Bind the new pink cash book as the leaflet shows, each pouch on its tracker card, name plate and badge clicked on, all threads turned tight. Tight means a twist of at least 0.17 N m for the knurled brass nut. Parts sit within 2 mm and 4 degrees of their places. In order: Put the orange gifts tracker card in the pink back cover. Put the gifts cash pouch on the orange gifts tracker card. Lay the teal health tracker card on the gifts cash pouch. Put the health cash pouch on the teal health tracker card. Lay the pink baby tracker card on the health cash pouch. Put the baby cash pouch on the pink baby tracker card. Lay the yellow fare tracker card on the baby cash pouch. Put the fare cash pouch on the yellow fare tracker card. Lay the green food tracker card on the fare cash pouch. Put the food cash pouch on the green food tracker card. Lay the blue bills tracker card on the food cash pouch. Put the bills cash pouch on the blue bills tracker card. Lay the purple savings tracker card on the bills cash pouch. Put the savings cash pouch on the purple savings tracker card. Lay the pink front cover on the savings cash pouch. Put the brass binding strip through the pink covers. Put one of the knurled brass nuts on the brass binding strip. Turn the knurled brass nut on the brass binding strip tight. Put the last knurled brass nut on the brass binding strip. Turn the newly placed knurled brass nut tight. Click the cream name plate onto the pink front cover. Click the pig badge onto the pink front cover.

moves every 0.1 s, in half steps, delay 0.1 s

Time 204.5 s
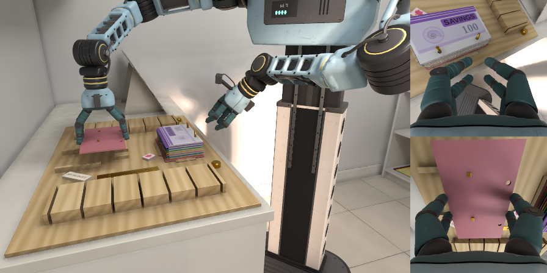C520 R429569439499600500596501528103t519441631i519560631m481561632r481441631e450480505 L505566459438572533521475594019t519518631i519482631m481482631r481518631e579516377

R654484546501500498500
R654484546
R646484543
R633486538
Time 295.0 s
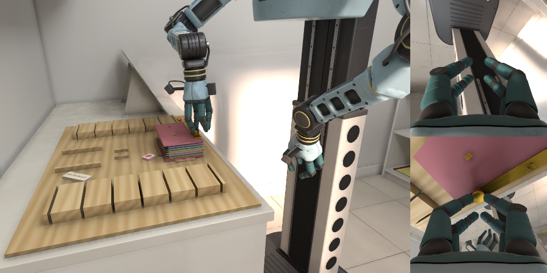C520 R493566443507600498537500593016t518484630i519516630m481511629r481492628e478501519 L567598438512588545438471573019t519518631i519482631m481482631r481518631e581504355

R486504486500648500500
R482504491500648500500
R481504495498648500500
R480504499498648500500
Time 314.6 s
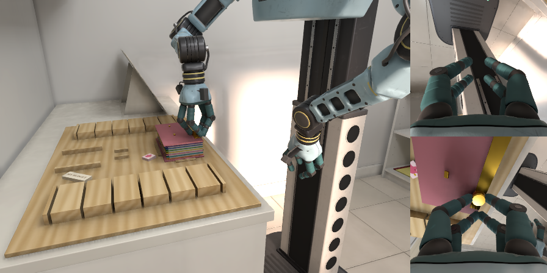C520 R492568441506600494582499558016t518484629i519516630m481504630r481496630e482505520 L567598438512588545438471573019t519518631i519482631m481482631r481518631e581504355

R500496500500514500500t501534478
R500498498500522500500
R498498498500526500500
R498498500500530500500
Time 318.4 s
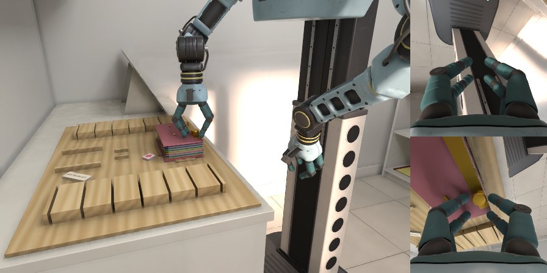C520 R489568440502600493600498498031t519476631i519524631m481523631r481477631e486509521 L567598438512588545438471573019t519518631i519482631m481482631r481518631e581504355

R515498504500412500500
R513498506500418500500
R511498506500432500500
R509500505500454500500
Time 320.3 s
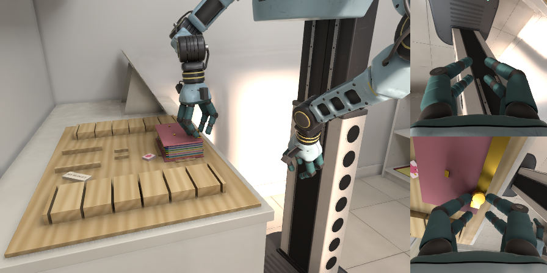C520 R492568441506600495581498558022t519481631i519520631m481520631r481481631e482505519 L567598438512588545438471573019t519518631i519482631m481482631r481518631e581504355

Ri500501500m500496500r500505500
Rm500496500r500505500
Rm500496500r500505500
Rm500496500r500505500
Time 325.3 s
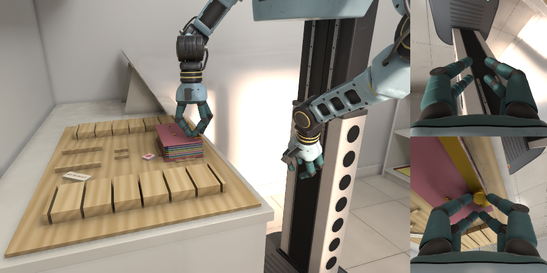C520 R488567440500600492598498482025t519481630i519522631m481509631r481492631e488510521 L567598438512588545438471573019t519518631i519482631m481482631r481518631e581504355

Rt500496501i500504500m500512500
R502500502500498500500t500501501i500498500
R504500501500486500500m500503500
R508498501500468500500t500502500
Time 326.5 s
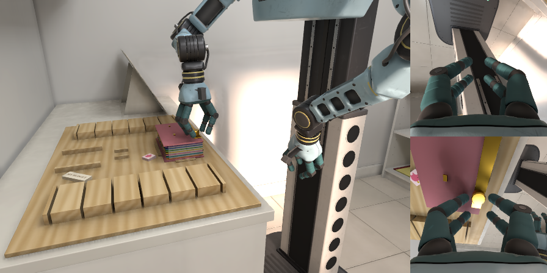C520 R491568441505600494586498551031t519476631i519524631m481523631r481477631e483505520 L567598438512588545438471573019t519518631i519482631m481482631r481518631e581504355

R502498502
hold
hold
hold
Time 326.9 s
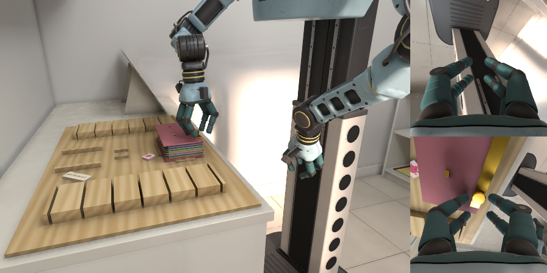C520 R492567441506600495581498558031t519476631i519524631m481523631r481477631e482505520 L567598438512588545438471573019t519518631i519482631m481482631r481518631e581504355

hold
R502500502
R502502502
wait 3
Rt500505500i500496500m500496500r500505500
hold
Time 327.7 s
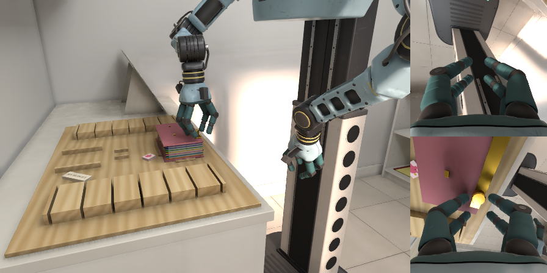C520 R492568441506600495582498558031t519477631i519524631m481523631r481477631e482505520 L567598438512588545438471573019t519518631i519482631m481482631r481518631e581504355

Ri500496500m500496500
Rt500505500i500496500m500496500r500505500
Rt500499500i500496500m500496500r500504500
Rt500499500i500501500m500496500r500504500
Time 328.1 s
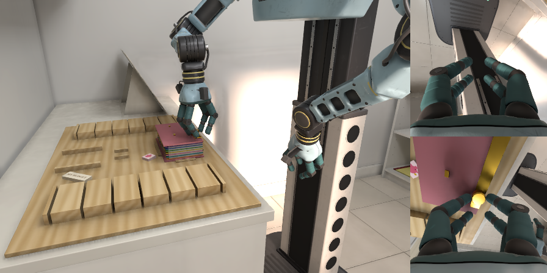C520 R492568441506600495582498558023t519481631i519520631m481519631r481482631e482505520 L567598438512588545438471573019t519518631i519482631m481482631r481518631e581504355

Ri500501500m500496500r500504500
Rm500496500r500504500
Rm500496500r500504500
Rm500496500r500504500
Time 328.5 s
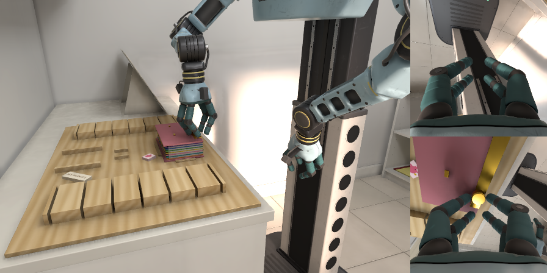C520 R492568441506600495582498558024t519480631i519520631m481514631r481486631e482505520 L567598438512588545438471573019t519518631i519482631m481482631r481518631e581504355

Rm500496500r500504500
Rm500496500r500504500
Rm500501500r500504500
Rr500504500
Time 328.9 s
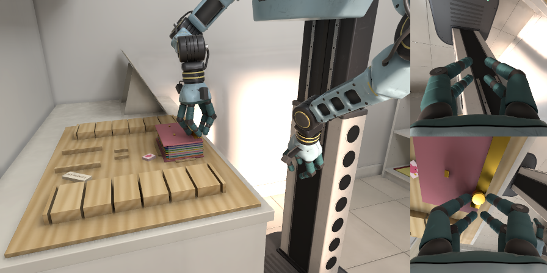C520 R492568441506600495582498558024t519480631i519521631m481510631r481491631e482505520 L567598438512588545438471573019t519518631i519482631m481482631r481518631e581504355

Rt500501500i500498500m500499500r500501500
Rt500516494i500476490m500477488r500521488
Rt500505500i500495500m500496500r500502500
Rt500499500i500501500m500498501
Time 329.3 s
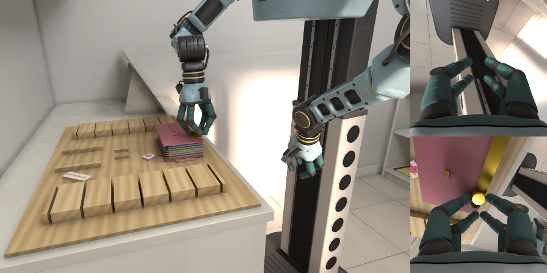C520 R492568441506600495582498558019t519482631i519518631m481507630r481496630e482505520 L567598438512588545438471573019t519518631i519482631m481482631r481518631e581504355

Rm500498501
Rt500504498i500494498m500496498r500504498
Rt500521492i500471487m500474484r500527483
Rt500533481i500455468m500459464r500541462
Rt500537475i500450456m500455452r500545450
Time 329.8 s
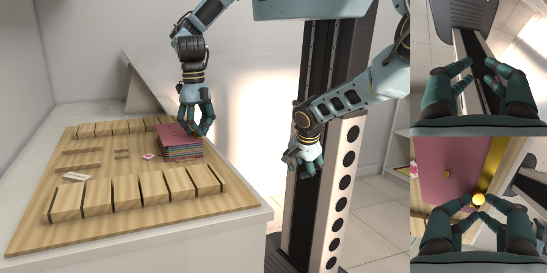C520 R492568441506600495582498558017t519484630i519517631m481506630r481496630e482505520 L567598438512588545438471573019t519518631i519482631m481482631r481518631e581504355

R500498500500506500500m500456453r500544452
R500496500500514500500t500534477
R500496498500522500500
R498496498500528500500t500534478
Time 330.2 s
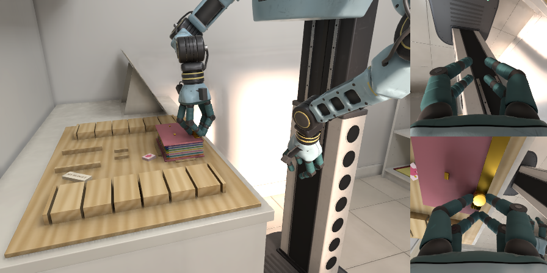C520 R491568441506600494584498554016t519485629i519517631m481505630r481497630e482505520 L567598438512588545438471573019t519518631i519482631m481482631r481518631e581504355

R498498498500530500500
R498496500500532502500
R498496500500532502500
R498496500500532502500
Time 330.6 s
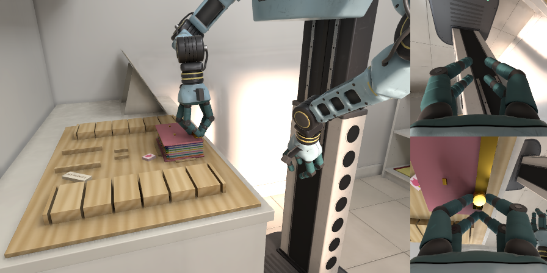C520 R491568440505600493593498537016t519485629i519517631m481505630r481497630e484507520 L567598438512588545438471573019t519518631i519482631m481482631r481518631e581504355

R498498500500532500500
R496496499500532500500
R496496499500532500500
R496496501502532500500
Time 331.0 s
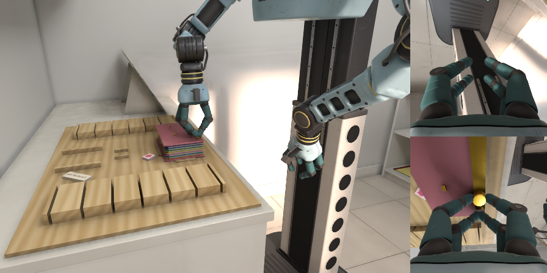C520 R490568440504600493598498521016t519485629i519517631m481505630r481497630e485507520 L567598438512588545438471573019t519518631i519482631m481482631r481518631e581504355

R498498500502532502500
R498496500500532502500
R498496500500532502500
R496496501500532500500
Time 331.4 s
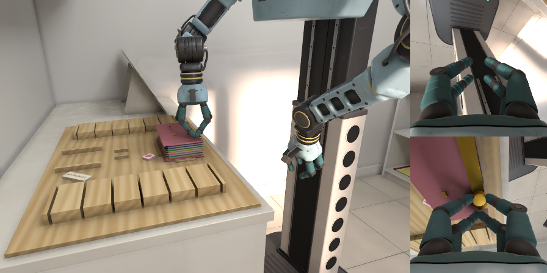C520 R489568440502600492600498501016t519485629i519517631m481505630r481497630e486509521 L567598438512588545438471573019t519518631i519482631m481482631r481518631e581504355

R496496503500532500500t500533478i500450455
R496496501500532500500
R498496502500522502500
hold
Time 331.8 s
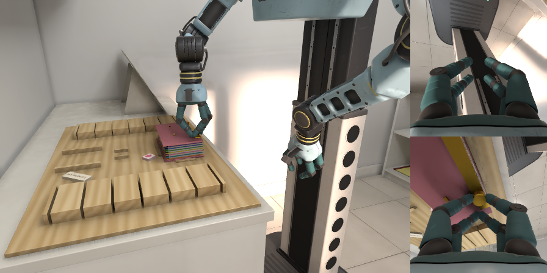C520 R488568440501600492599498483016t519485629i519517631m481505630r481497630e488510521 L567598438512588545438471573019t519518631i519482631m481482631r481518631e581504355

hold
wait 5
R500494502
hold
hold
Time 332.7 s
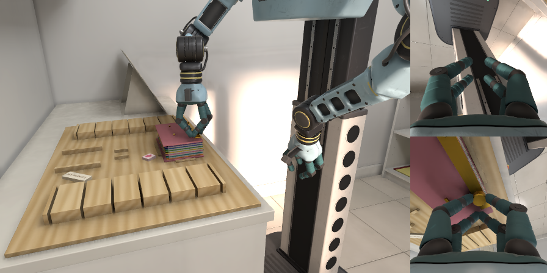C520 R488568440501600492598498482016t519485629i519517631m481505630r481497630e488510521 L567598438512588545438471573019t519518631i519482631m481482631r481518631e581504355

hold
Rt500526486i500457469m500463468r500537467
Rt500510496i500483493m500485492r500515491
Rt500499500i500501500m500501500r500499500
Rt500497500i500503500m500503500r500497500
Rt500495500i500504500m500505500r500495500
Rt500490500i500506499m500514500r500484500
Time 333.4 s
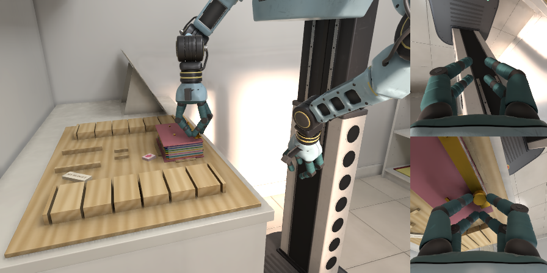C520 R488568440500600492598498482023t519483630i519522631m481508630r481494630e488510521 L567598438512588545438471573019t519518631i519482631m481482631r481518631e581504355

Rt500492501i500507499m500514500r500484500
Rt500498501i500504500m500511501r500487501
R502500502500498500500i500498500
R504500501500486500500m500503500
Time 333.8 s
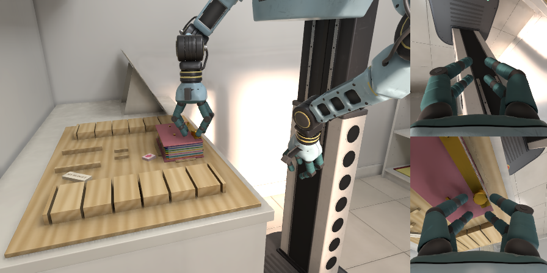C520 R488567440500600492598498482036t519475630i519527631m481521631r481480631e488510521 L567598438512588545438471573019t519518631i519482631m481482631r481518631e581504355

R506500501500470500500m500502500r500498500
R510500500500446500500
R512498500500426500500
R514498502500414500500
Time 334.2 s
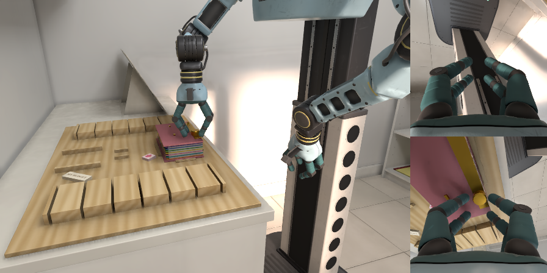C520 R489568440502600493600498497031t519477631i519524631m481523631r481477631e487509521 L567598438512588545438471573019t519518631i519482631m481482631r481518631e581504355

R515498504500412500500t500499500
R513500506500424500500
R509498505500440500500
R507500505500462498500
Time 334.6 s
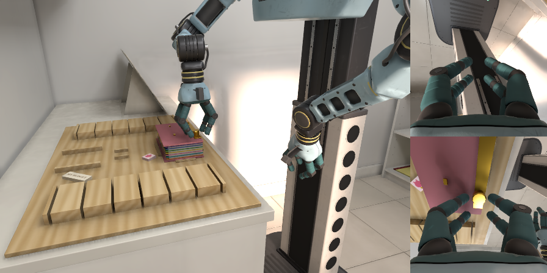C520 R491568441505600494588498548031t519476631i519524631m481523631r481476631e483506520 L567598438512588545438471573019t519518631i519482631m481482631r481518631e581504355

hold
hold
hold
hold
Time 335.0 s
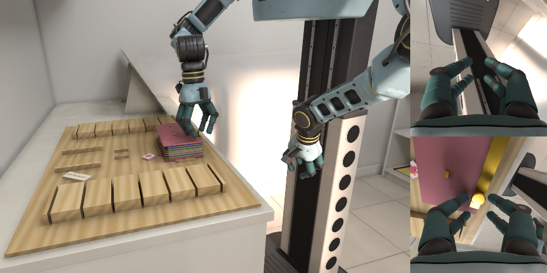C520 R492568441507600495582497558031t519476631i519524631m481523631r481476631e482505520 L567598438512588545438471573019t519518631i519482631m481482631r481518631e581504355

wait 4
R502500500
hold
hold
R500500502
hold
Rt500504500i500496500m500495500r500505500
hold
Rt500504500i500496500r500505500
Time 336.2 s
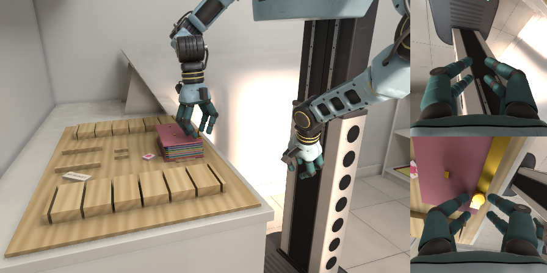C520 R492568441507600495582497558026t519479631i519521631m481521631r481479631e482505519 L567598438512588545438471573019t519518631i519482631m481482631r481518631e581504355

Rt500504500i500496500m500495500r500505500
Rt500504500i500496500m500495500r500505500
Rt500502500i500501500r500505500
Rt500499500i500501500m500495500r500505500
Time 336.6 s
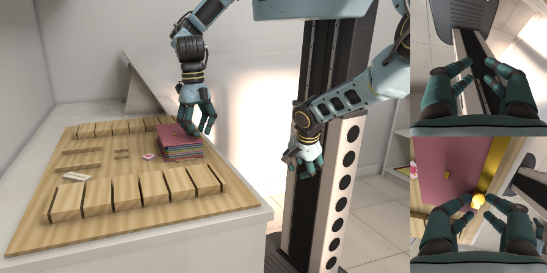C520 R492568441507600495582497558022t519481631i519519631m481516631r481484631e482505519 L567598438512588545438471573019t519518631i519482631m481482631r481518631e581504355

Rm500495500r500505500
Rr500505500
Rm500495500r500505500
Rm500495500r500505500
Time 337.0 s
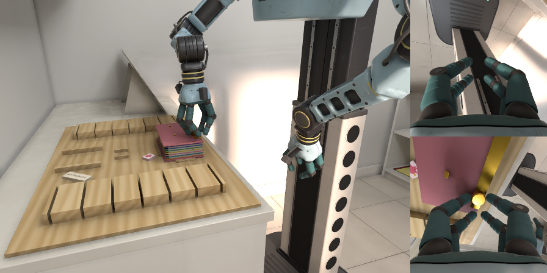C520 R492568441507600495582497558024t519480631i519520631m481511631r481490631e482505519 L567598438512588545438471573019t519518631i519482631m481482631r481518631e581504355

Rr500505500
Rm500495500r500505500
Rt500508498i500488496m500489495r500511495
Rt500523489i500466482m500469478r500531478
Rt500503500i500496499m500495498r500506498
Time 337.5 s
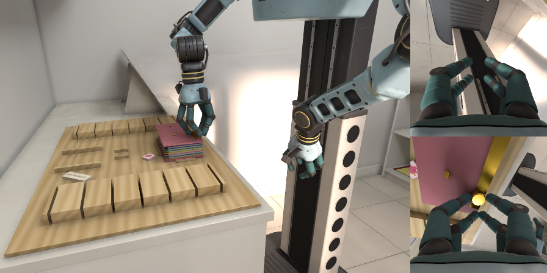C520 R492568441507600495582497558020t519482631i519518630m481506631r481495631e482505519 L567598438512588545438471573019t519518631i519482631m481482631r481518631e581504355

Rt500516493i500475488m500474484r500526484
Rt499529484i500458471m500459465r500541464
R502498500500502502500t499536476i500451458m500454450r500546449
R502498500500506502500m500455451
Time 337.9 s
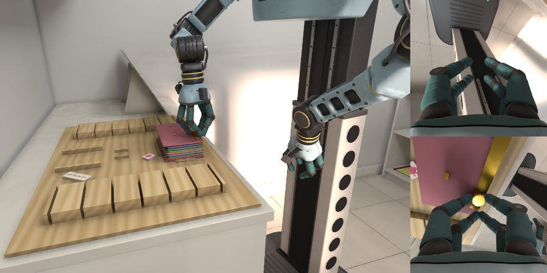C520 R491568441507600495582497558016t519484630i519517630m481505630r481496631e482505520 L567598438512588545438471573019t519518631i519482631m481482631r481518631e581504355

R502498498500512500500m500455451
R502496498500520500500t501533478
R500496498500528500500
R500496498500532500500
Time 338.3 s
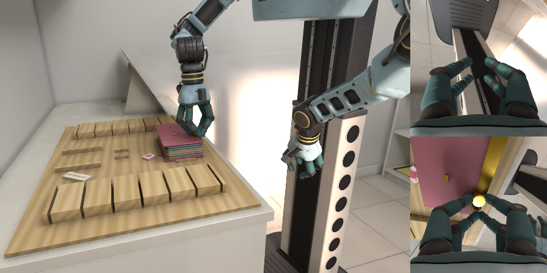C520 R491568441506600494587498550016t519485629i519517630m481505630r481496631e483506520 L567598438512588545438471573019t519518631i519482631m481482631r481518631e581504355

R500496498500532500500
R498496498500532500500
R498496498500532500500
R498496498500532500500
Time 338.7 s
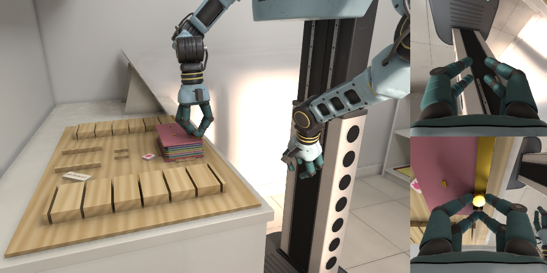C520 R491568441505600494594497535016t519485629i519517630m481505630r481496631e484507520 L567598438512588545438471573019t519518631i519482631m481482631r481518631e581504355

R498496498500532502500
R498496498500532502500
R498496498500534500500
R498496498500534500500t499533479i500452457
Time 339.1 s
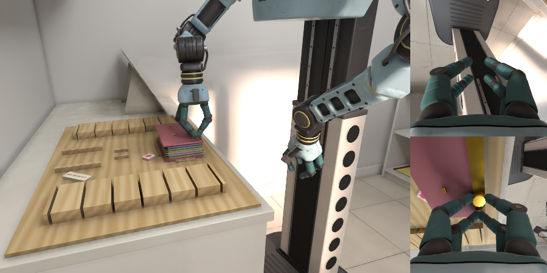C520 R490568440503600493598498517015t519485629i519517630m481505630r481496631e485508521 L567598438512588545438471573019t519518631i519482631m481482631r481518631e581504355

R498496498500532500500
R496496499500532500500
R496498499500532500500
R496498499500532500500
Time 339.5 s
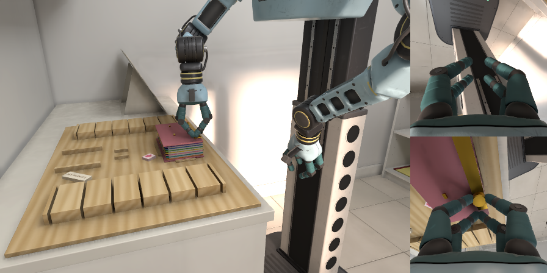C520 R489568441502600492600497496016t518485629i519517630m481505630r481496631e487509521 L567598439512588545438471573019t519518631i519482631m481482631r481518631e581504355

R496496499500532500500
hold
R501498496500492500500
hold
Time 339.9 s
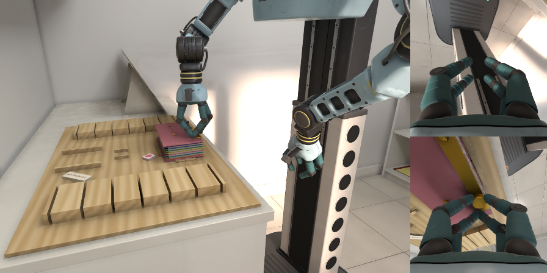C520 R489568441502600492599497483013t518486629i519515630m481505630r481496631e488510521 L567597439512588545438471573019t519518631i519482631m481482631r481518631e581504355

hold
hold
hold
hold
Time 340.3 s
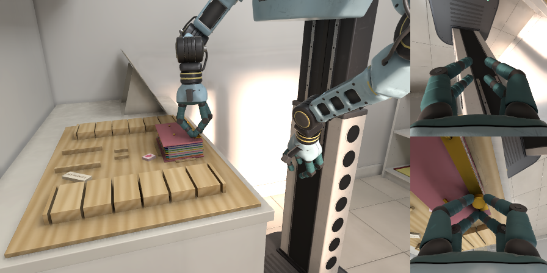C520 R489568441502600492599497490013t519486629i519515629m481505630r481496631e487510521 L567598439512588545438471573019t519518631i519482631m481482631r481518631e581504355

R502500500500500500500
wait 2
R502498498
hold
R502500500500500500500
Rm500456451r500544449
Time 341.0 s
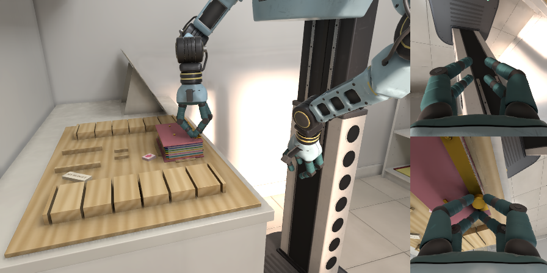C520 R489569441503600493599497490012t518486629i519515629m481505630r481496631e487510522 L567598438512588545438471573019t519518631i519482631m481482631r481518631e581504355

Rt501531480i500454459r500544450
Rm500457451
Rr500543450
Rt500531480m500458451r500542450
Rm500459452r500541450
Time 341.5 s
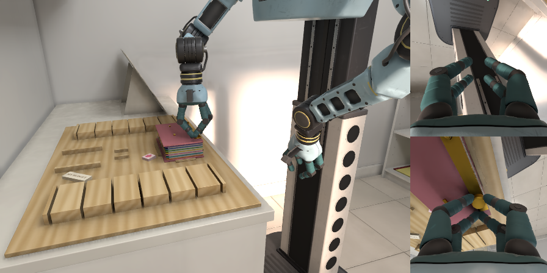C520 R489569441503600492599497490012t519486629i519515629m481504629r481496629e488510522 L567598438512588545438471573019t519518631i519482631m481482631r481518631e581504355

Rm500460451
Rm500461452r500540451
Rt500517492i500472484m500478481r500523481
Rt501500500i500501500m500507501r500493501
Rt500498500i500502500m500510502r500490502
Rt500496500i500504500m500511502r500488502
